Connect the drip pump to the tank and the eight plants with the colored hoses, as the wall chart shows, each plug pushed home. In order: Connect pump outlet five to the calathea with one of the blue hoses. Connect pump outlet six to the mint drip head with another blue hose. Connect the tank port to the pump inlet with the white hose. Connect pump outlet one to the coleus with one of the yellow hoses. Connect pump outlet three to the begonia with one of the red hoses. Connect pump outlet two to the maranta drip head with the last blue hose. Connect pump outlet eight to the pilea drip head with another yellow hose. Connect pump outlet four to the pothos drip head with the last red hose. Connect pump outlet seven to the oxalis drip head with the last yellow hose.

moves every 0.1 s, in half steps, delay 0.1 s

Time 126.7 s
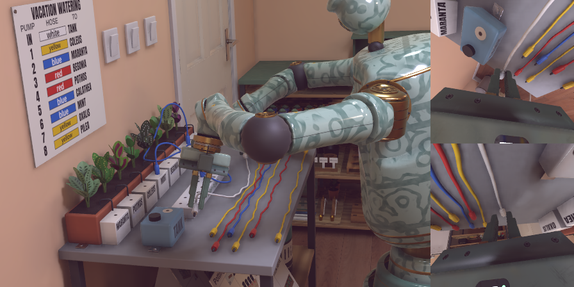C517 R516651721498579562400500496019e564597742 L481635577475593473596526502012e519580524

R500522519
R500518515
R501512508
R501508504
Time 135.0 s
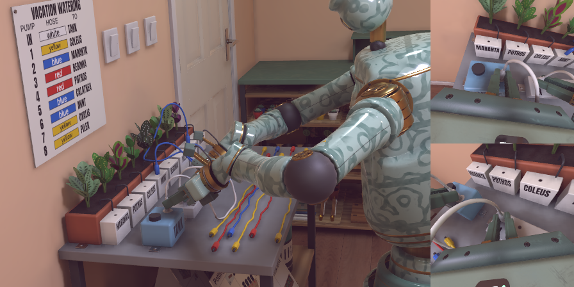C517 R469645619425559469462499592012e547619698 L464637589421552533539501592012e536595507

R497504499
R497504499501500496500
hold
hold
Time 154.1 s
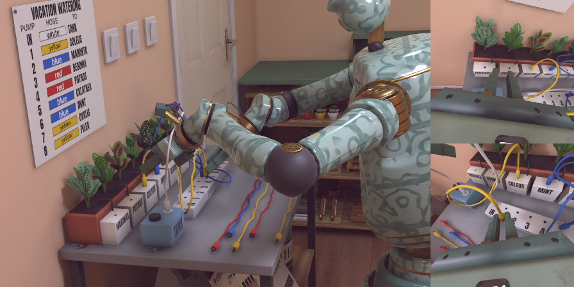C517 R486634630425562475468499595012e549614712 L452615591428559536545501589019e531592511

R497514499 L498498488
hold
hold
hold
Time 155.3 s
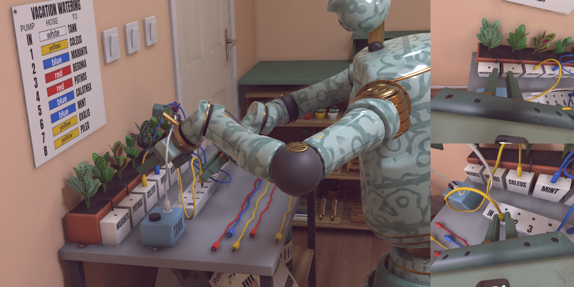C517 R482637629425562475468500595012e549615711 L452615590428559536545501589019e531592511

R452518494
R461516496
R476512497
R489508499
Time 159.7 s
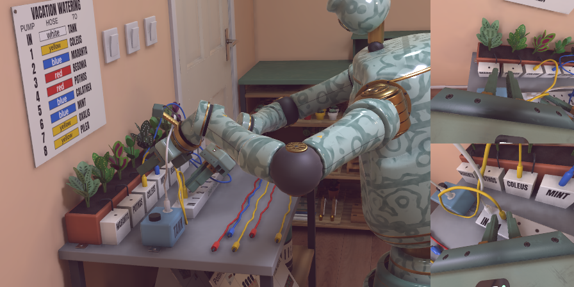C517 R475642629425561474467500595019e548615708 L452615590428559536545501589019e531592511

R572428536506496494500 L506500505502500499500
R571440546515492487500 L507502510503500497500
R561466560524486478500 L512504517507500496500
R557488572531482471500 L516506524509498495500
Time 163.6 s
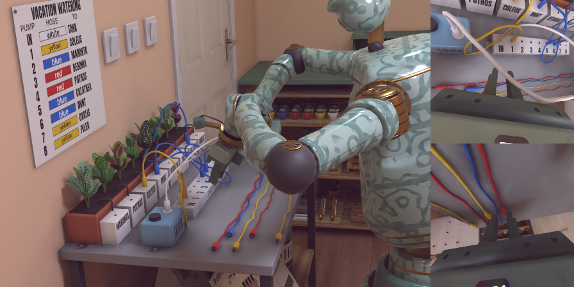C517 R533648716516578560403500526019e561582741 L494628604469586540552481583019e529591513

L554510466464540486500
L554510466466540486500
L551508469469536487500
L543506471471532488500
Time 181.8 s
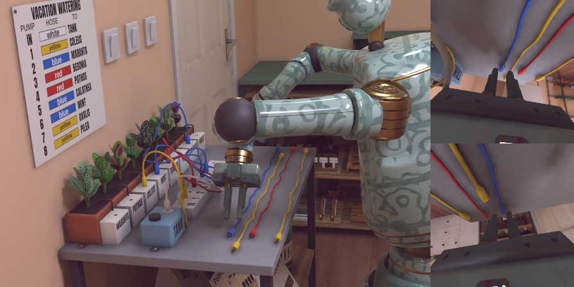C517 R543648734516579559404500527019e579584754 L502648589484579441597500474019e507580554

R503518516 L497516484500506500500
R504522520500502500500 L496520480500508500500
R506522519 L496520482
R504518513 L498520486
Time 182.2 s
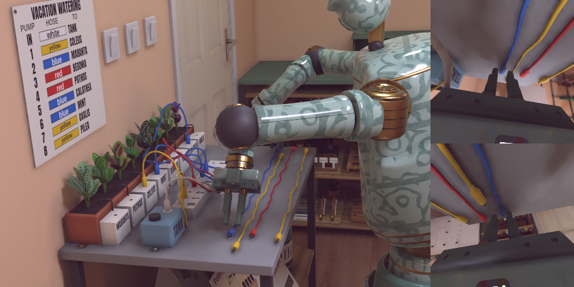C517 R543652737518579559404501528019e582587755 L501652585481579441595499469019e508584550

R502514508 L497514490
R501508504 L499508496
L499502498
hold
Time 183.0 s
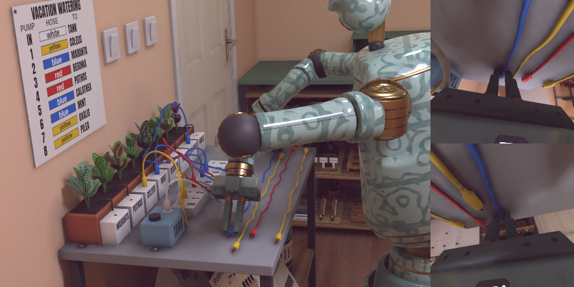C517 R543655739518579559404500529012e582589755 L501655584481579441595500469013e508586549

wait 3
R501492496 L497492499
R496480489498500501500 L494480500502500499500
R487462473495502504500 L487460500505496503500
R480448456492506509500 L481448500511490507500
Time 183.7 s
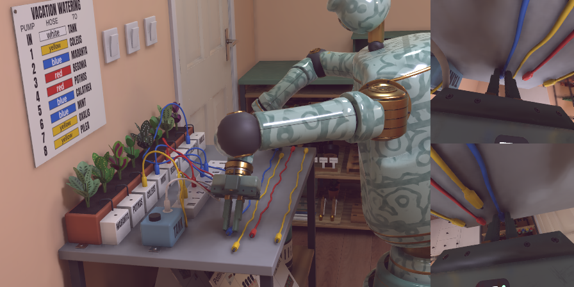C517 R543653738518579559404500529012e582588755 L500653584481579442595500469012e508585548

R471438436486510515500 L471438501521482512500
R464436419479514521500 L465436503528476516500
R459436410472518526500 L461436504533470519500
R455436405471520528500 L458436505536468522500
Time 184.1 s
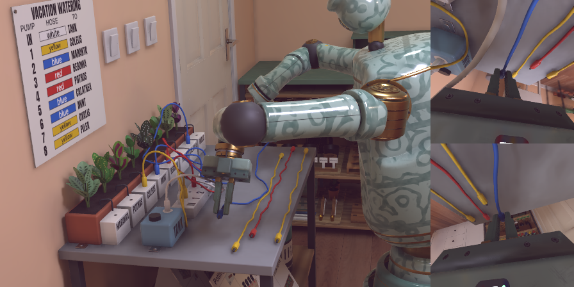C517 R537641725513586550407493535012e576579752 L494641584481585451598511481012e511577541

R453436404469520529500 L456436506538468521500
R452438402469520529500 L455436504538468521500
R452446402469520529500 L455444504538468521500
R452456402470520531500 L454456506537468524500
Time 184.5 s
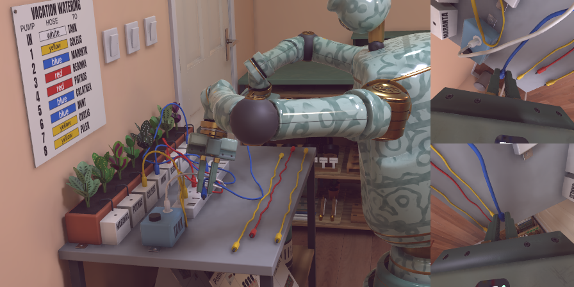C517 R527628705500596529415484551012e571572748 L485628585477593470596527509012e515574532

R451470400470520531500 L451468505537468524500
R449480401470520531500 L451478505538468521500
R446484397468520531500 L451484503541468523500
R446486397468518531500 L453488503539468523500
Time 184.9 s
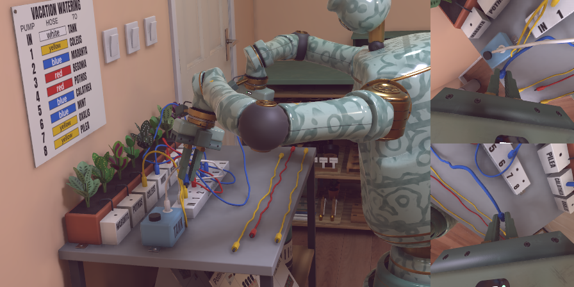C517 R516620682480598508429480568012e561572740 L474620586465593491583535543012e520577524

R449486399469520533500 L453488504539466523500
R449486399470520533500 L451486505539466523500
R447484399468520531500 L451486503539468523500
R448486401468520531500 L450486501539468523500
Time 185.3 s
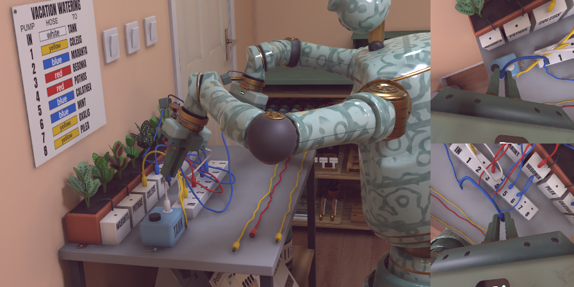C517 R506618663462592494442481580012e555575733 L465617587453588505566532568012e522580520

R450494409470520531500 L453492503539468523500
R454506420472518530500 L457502503536470522500
R458532442472516530500 L464520505534472521500
R465556463473516527500 L470536505531474519500
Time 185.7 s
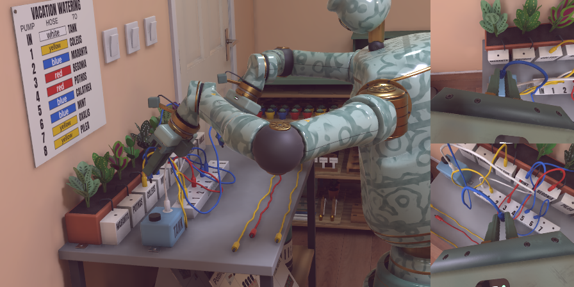C517 R496617645442580483457488590012e548582723 L454616587437576514544520588012e524584517

R473572481476516524500 L477548507528476516500
R480572490479514521500 L481550506526478515500
R486558494486510515500 L487540504518484511500
R491538499491506511500 L495526504511492507500
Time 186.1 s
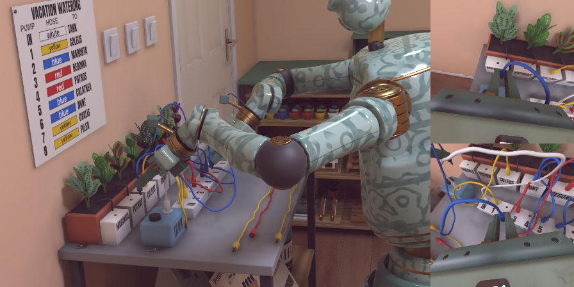C517 R489630639428566478469497595012e548599721 L448624588426565517525504597012e526591517

R497520499 L499514503505496503500
hold
hold
R501500502
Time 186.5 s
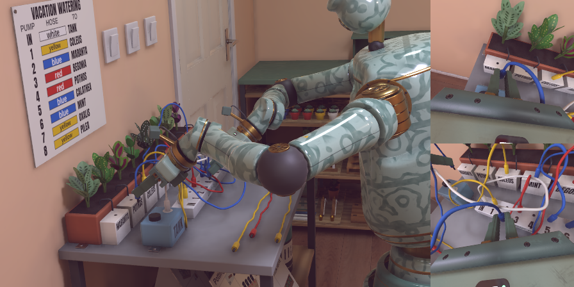C517 R488635639424561478471500596012e550604721 L447628588423562517521500598012e526594517

hold
hold
hold
hold
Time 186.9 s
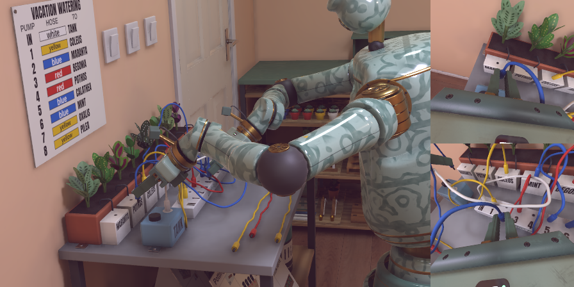C517 R488635639424561478471500596012e550604721 L447628588423562517521500598012e526594517

hold
hold
hold
hold
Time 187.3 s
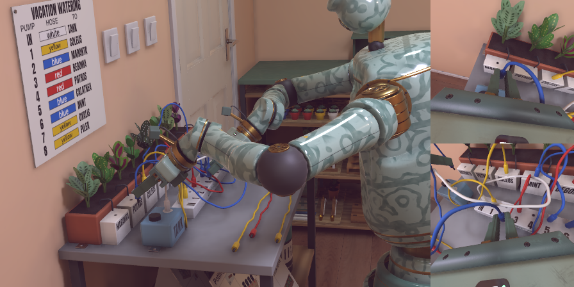C517 R488635639424561478471500596012e550604721 L447628588423562517521500598012e526594517

R491502499 L489500499
R479504498 L477504499
R461512496 L460510500
R450516495 L448514500
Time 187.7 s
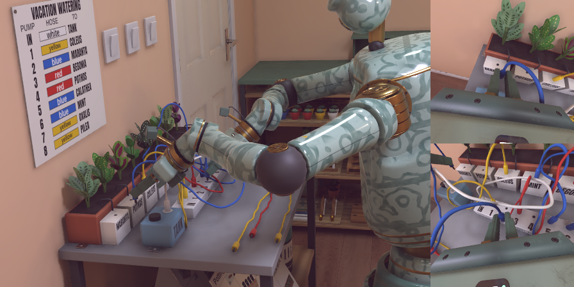C517 R486636639424561478471500596012e549604720 L445628588423562517521500598012e525594518

R451520497 L448516500
R461518498 L458516499501500502500
R477514499 L477512499
R491508499 L490506501
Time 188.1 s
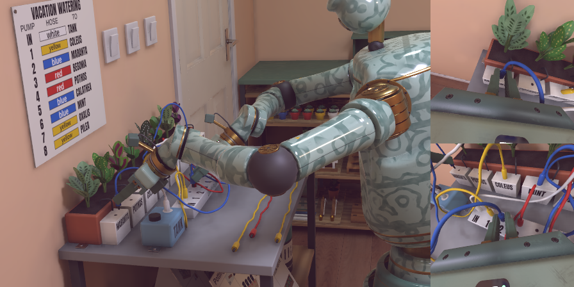C517 R476640638424561478472500596012e548605716 L434632588423562517521500598012e522596523

R499504498 L497502499
hold
hold
hold
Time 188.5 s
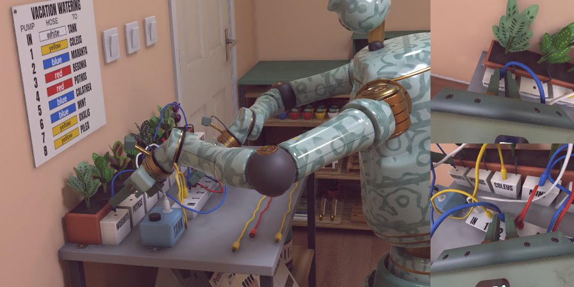C517 R475641638424561478471500596012e548606716 L433633588423561517521500598012e521596523

hold
R502500499 L502502499
R503504501 L502506499
R500508500 L502508499
R498508501 L500510500
R499508498 L500510500
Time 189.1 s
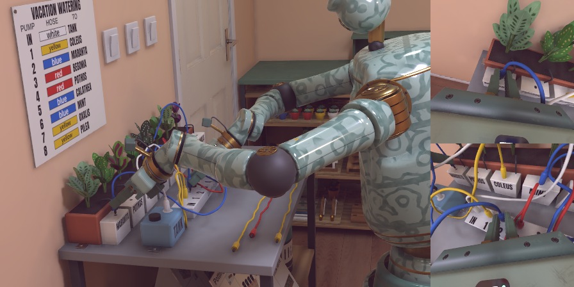C517 R475642638424561478471500596012e548606716 L433634588423562517521500598012e521597523

R502510499 L500510500
R502512499 L500512500
R502514499 L502516499
R502518499 L502518499
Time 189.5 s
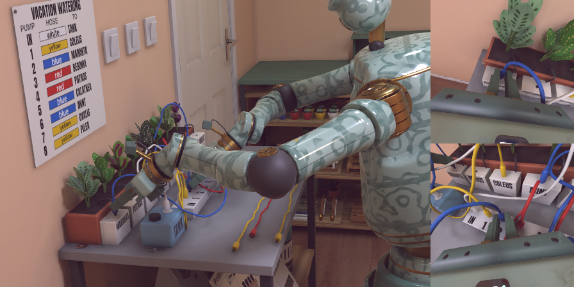C517 R475644638424561478472499596012e548608715 L433636588423561517521500598012e521598523

R502518499 L500520500
R502522499 L500522500
R500526500 L500526500
R499528498 L500530500
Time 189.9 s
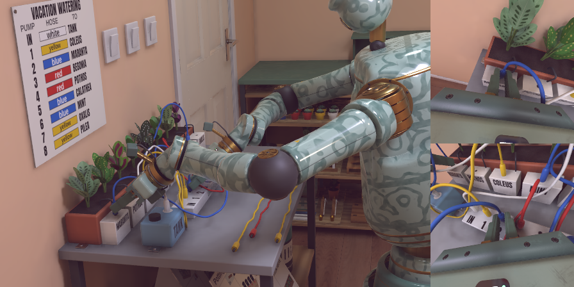C517 R475646638423560478472499596012e549609715 L433637588422560517521500598012e522599524

R502526499 L500526500
R502532499 L500532500
R502536499 L500536500
R496504499499500498500 L497506499499500496500
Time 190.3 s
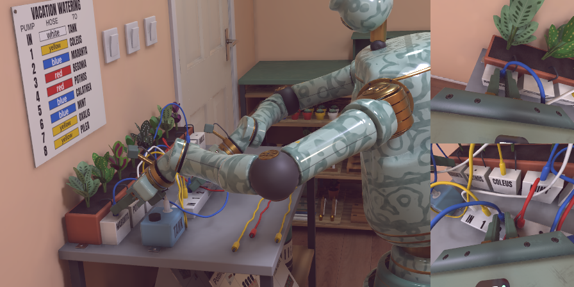C517 R475646638422558477472499596012e549610715 L433638588421559517521500598012e522600524

hold
hold
hold
hold
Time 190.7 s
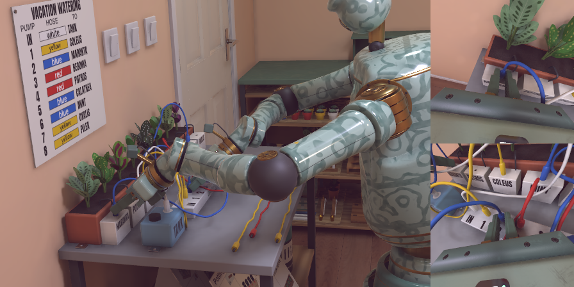C517 R475646638422559477472500596012e549610716 L433638588422560517521500598012e522599523

hold
R496500499 L500502500499500496500
R496498499 L500500500
R496496499 L502498499
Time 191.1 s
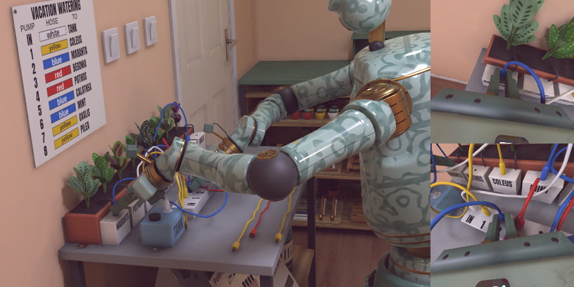C517 R474646638423559477472500596012e549609716 L433638588423561517521500598012e521599524

R496496499501500502500
hold
hold
R502498499500500500500
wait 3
R500498500500500500510 L501498497500500500510
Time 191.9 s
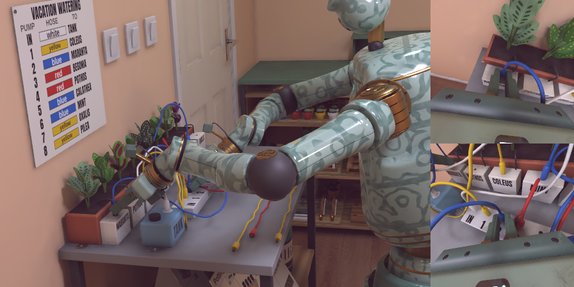C517 R474646638423560477471499596012e549609716 L433638588423561517521500598012e521599524

R502498499500500500507 L501498497500500500507
hold
hold
R503496501 L504496501
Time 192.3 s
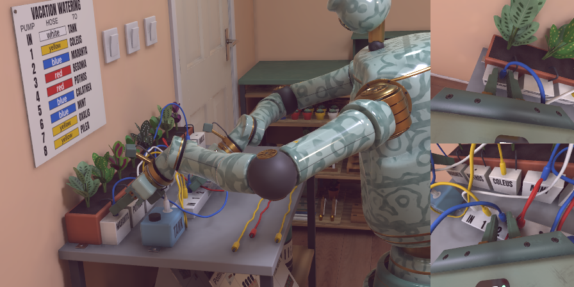C517 R475645638423560477471499596019e549609716 L433637588423561517521500598019e522598523

R510484505499500503500 L514486498
R524466509 L529468493
R547444515501500502500 L551444490
R564430522504500499500 L567428487497502499500
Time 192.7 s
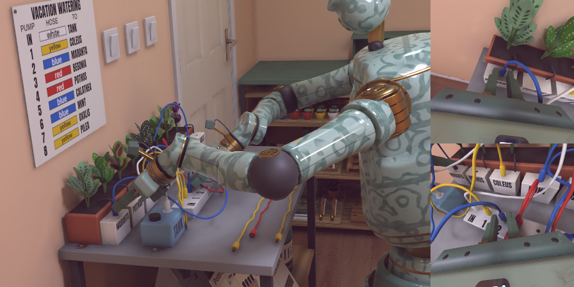C517 R477642639423559477471500596019e549608718 L436635587423561517521500598019e523597521

R572430529506496494500 L573430485494506495500
R568446537511492488500 L569448486486512490500
R561470546519488481500 L562472489476520485500
R553488554528484474500 L556492491469526481500
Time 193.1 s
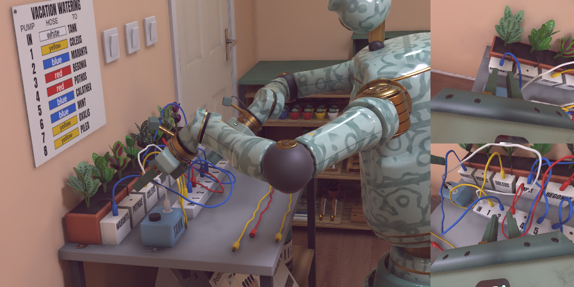C517 R491629644425563477469497595019e552599727 L450622584425564517526504597019e528591513

R550500558531480471500 L551506490464530478500
R549504560532480469500 L549512491460532475500
R547506563531480467500 L549512491460534475500
R547506563531480467500 L549510491460534475500
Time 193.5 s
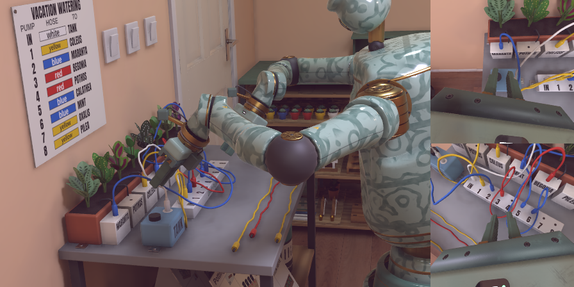C517 R501628656441579483455485588019e556588734 L461622582439578513546521586019e529587512

R547506563532478469500 L551510488460532475500
R548504565534478468500 L551510488460532475500
R548504565534480468500 L549510489460532475500
R548502565531480467500 L548510487460534475500
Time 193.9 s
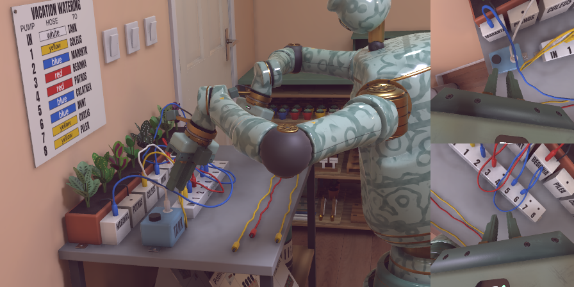C517 R512629671464593497437478574019e560577739 L473624580458591500571533562019e526583515

R548502566531480467500 L548508487460534475500
R548500566532480469500 L550508486460532475500
R548498566534480468500 L550508486460532475500
R548500565532480469500 L548508487461532477500
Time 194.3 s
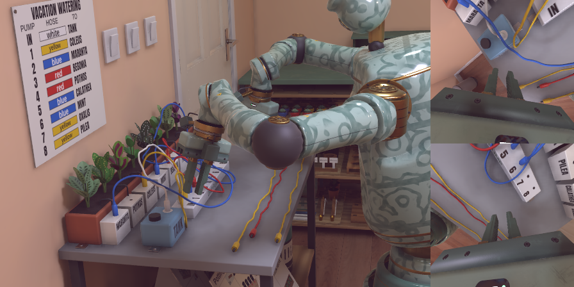C517 R520629682482598512424478561019e563573741 L481626577470594485587533537019e524581519

R547506563532480469500 L549512489461532477500
R547516563532480469500 L549524491460532475500
R547532561532480469500 L553540494460532475500
R546548559532480469500 L554552498461532477500
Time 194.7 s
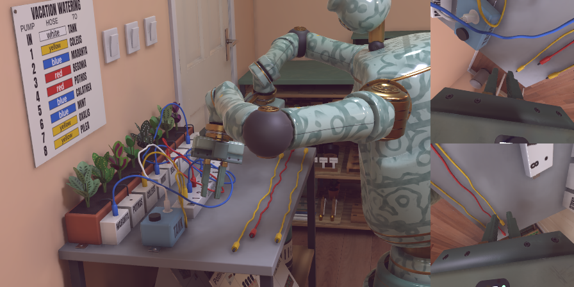C517 R531632697501594535411485543019e564568741 L493631575481591462598522503019e518577526

R545560557532480469500 L554562499464530478500
R540558554528482474500 L547562497468526479500e471504555
R535550550521486481500 L536554488474520483500e479504540
R527538544513492488500 L522538483484514490500e492510515
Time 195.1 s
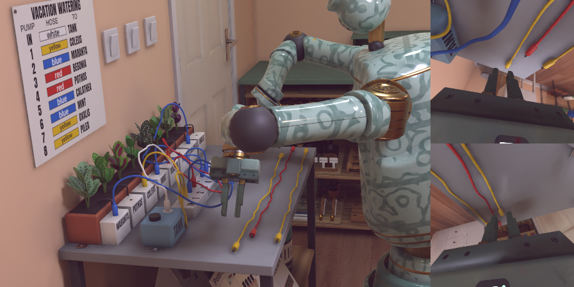C517 R540644709513583555404497528019e562574741 L503643574485581444598504480019e512578537

R518524530506496494500 L508524481492508496500
R510512518503498497500 L501512485
L499504492
hold
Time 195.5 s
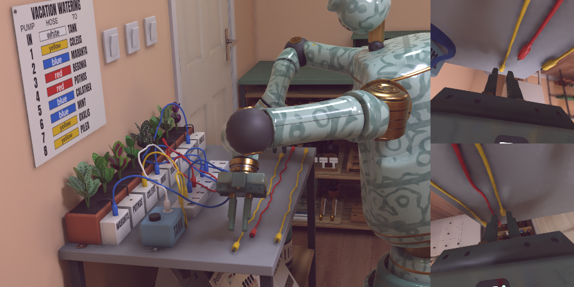C517 R543648715515579559403500525019e564576742 L504648571484578440597500475019e513581536

hold
hold
hold
R502502506 L498504494
R504508513500502500500 L496510489
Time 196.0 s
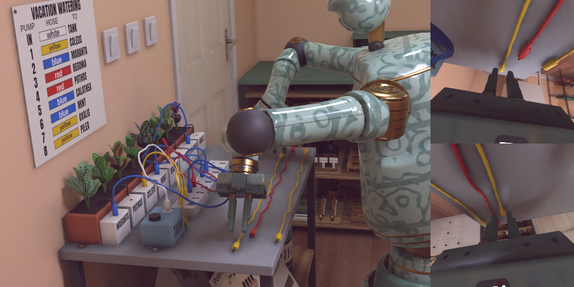C517 R543649715515579559403500525019e564577743 L504648570484579440597500475019e513581535

R507516521 L496516482500502500500
R507522523 L496520480
R507522521 L496522480
R505518515 L497520484
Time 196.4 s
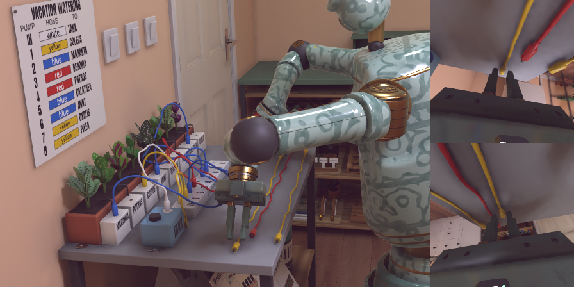C517 R544652719516579559403500526019e566579745 L503652567484579440597500474019e514584532

R502512508 L499514490
R501508504 L499508496
hold
hold
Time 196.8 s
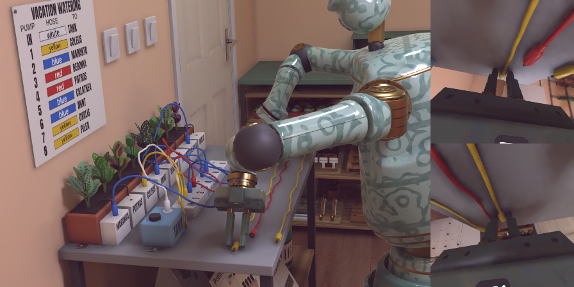C517 R544655721516579559403500526019e568582747 L503655565484579440597500474019e516587530

R502500499500502500500
R502500499500502500481 L500502500500500500480
hold
hold
hold
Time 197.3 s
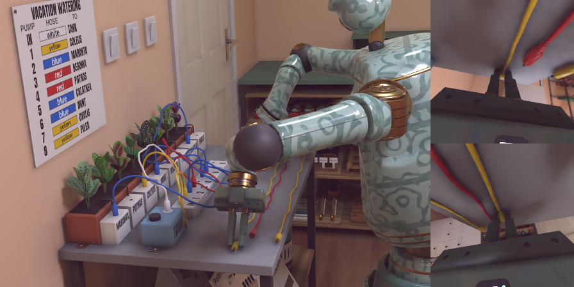C517 R545655721516579559404500527012e568582747 L503655565484578440597500474012e515587531

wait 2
R497492499 L499492504
R493480498498500501500 L499480511502500499500
R482460495495504506500 L500460527507498502500
R472446490494508513500 L501446544514494504500
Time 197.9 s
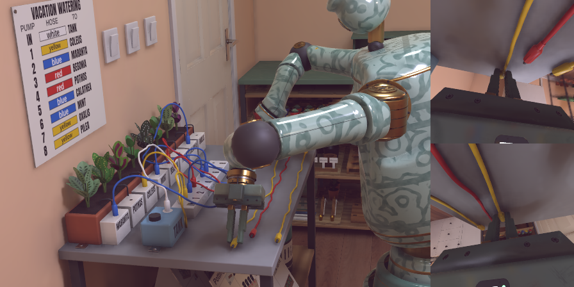C517 R543651720516580557404499528012e568579747 L502651568484580442597501474012e515584532

R459436484488516521500 L501436563523488505500
R450432480481522527500 L500434578532484507500
R443432478477526533500 L499432589538482507500
R440434477476526535500 L498432593540480508500
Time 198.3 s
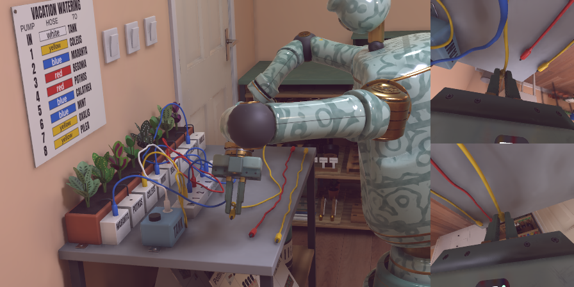C517 R533637716507589545410486542012e571572748 L502637583485589458598510486012e513575536

R438434476474528538500 L497434595543480509500
R438436476474528538500 L497438597545478509500
R438446476474528538500 L497448597545480509500
R436458476474528538500 L496458600543480509500
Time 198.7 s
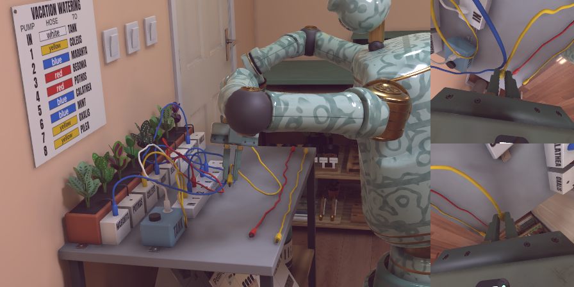C517 R521625712493595530424475560012e574569749 L502625601484597481599517502012e513571539

R434472477474528538500 L496472600543478509500
R433482475474528538500 L496482600545478511500
R433486475472528538500 L496486600545480511500
R433486475472528538500 L496486600545480511500
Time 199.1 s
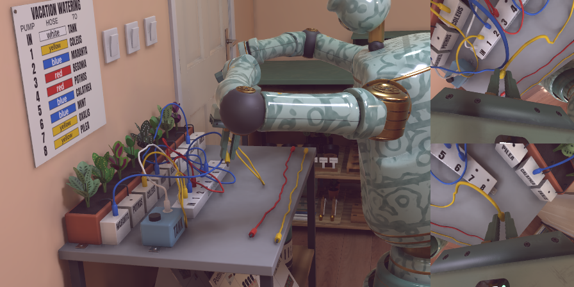C517 R507619707472595516446471579012e574571749 L501620622478597508595520523012e510572545

R434486477474528538500 L495486602545480511500
R434486477474528538500 L494486600545478511500
R434486479475528540500 L494486599545480511500
R435492481475528540500 L494488594545480511500
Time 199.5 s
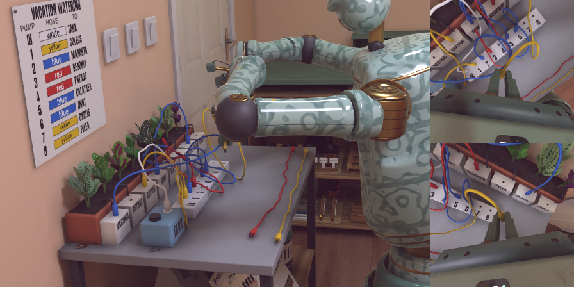C517 R491616702447585506475477594012e572577749 L499616645466587536588516545012e507579555

R442508483474526538500 L493500582543480509500
R450528487474526538500 L488512567543480509500
R458548492476526535500 L484524549541480510500
R467558496479522532500 L483530533537482509500
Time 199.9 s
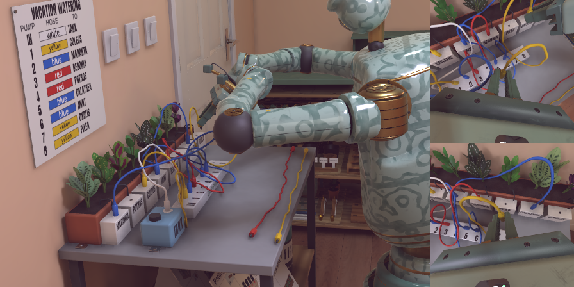C517 R480621700428570504498491600012e571586748 L497618660455571553580505560012e506590561

R480550498485516524500 L487528519528488508500
R491534499490510516500 L493520511518492505500
R497516499
L500502500
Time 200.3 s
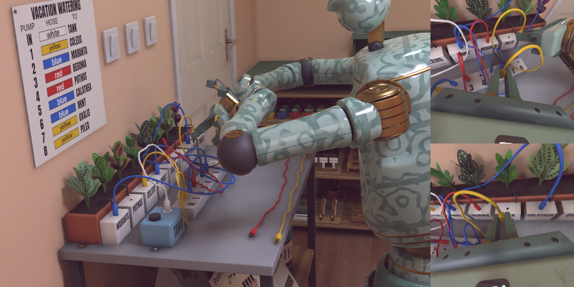C517 R476628700421561506507500600012e571594748 L495622663449562560575499566012e508599560

hold
hold
hold
R502500499
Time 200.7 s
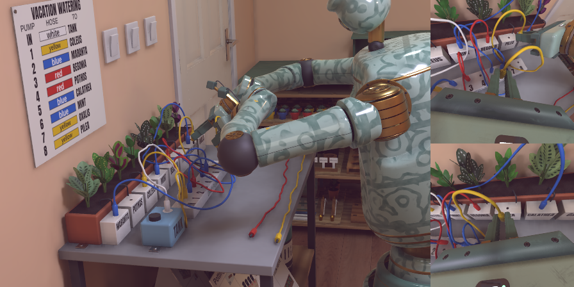C517 R476628700421561506507499600012e571594748 L495622662449562560576499566012e508599560

hold
hold
hold
hold
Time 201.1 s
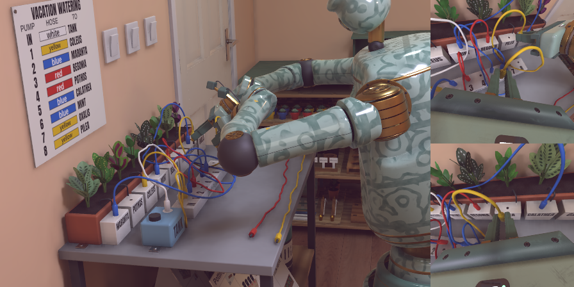C517 R476629700421561505506499600012e571594748 L495622662449562560575499566012e508599560

hold
hold
R490502503
R479506507
